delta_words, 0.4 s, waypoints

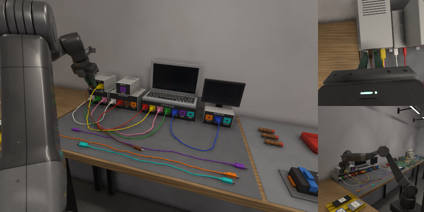R -326 270 844, 11 90 42, 96 1 -26, 18. Base. Camera 392, 2 40 92, 100 -6 0

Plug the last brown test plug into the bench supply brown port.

R left 6 up 21 near 18 ccw 1 B500500500
